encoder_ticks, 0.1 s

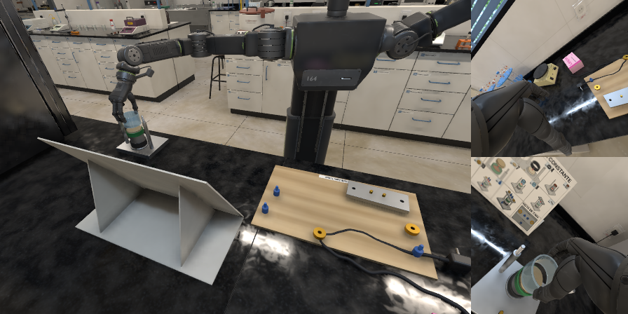R joints 98 117 -94 81 100 -58 -24, 271 -710 1049, 0 0 -100, 96 -28 0, 54, tips 11 3 105, 20 70 105, 6 70 105, -9 36 47, -18 35 43. L joints -5 118 28 121 100 -65 46, 443 290 1239, 0 0 -100, -100 0 0, 81, tips 13 10 103, 18 -89 104, 3 -90 105, -11 -90 102, -24 -88 86. Torso joints 772. Base. Camera 993 -233 1424, -79 -11 -60, -11 99 -5
3165,3381,980,2964,3187,1386,1770,54,11,3,105,20,70,105,6,70,105,-9,36,47,-18,35,43,1991,3392,2368,3430,3182,1308,2570,81,13,10,103,18,-89,104,3,-90,105,-11,-90,102,-24,-88,86,772,0,0,2048

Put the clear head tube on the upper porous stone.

3168,3381,967,2962,3190,1397,1766,40,12,23,104,19,61,105,6,62,104,-9,36,47,-18,35,43,1991,3392,2368,3430,3182,1308,2570,81,13,10,103,18,-89,104,3,-90,105,-11,-90,102,-24,-88,86,772,0,0,2048
